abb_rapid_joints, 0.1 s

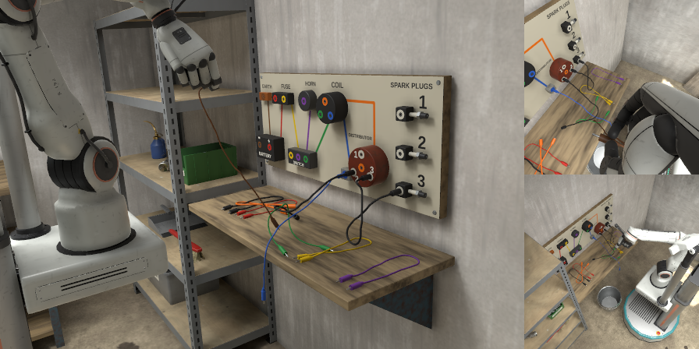R joints -34 -27 116 -54 96 102, 436 143 1219, 38 39 -84, 13 -92 -37, 0, tips 23 53 155, 26 78 158, 9 64 89, -14 61 80, -31 59 72. Torso joints 512. Base. Camera -118 -1049 1315, 49 83 -26, 85 -52 -7
MoveAbsJ [-33.9,-26.8,115.9,-53.7,96.2,101.6], vmax, fine, tool0;
g_MoveTo 0.0;
Set_thumb [23.1,52.6,154.8];
Set_index [26.1,77.9,157.8];
Set_middle [9.2,63.5,89.2];
Set_ring [-14.2,60.8,79.6];
Set_little [-31.2,59.1,72.3];
Set_torso [512.3];
Set_base [0.0,0.0,0.0];

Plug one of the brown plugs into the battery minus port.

Set_thumb [25.7,77.5,140.8];
Set_index [32.0,51.7,139.5];
Set_middle [9.2,63.6,89.6];
Set_ring [-14.3,60.9,79.0];
Set_little [-30.2,59.2,72.8];
Set_base [-0.1,0.0,0.0];
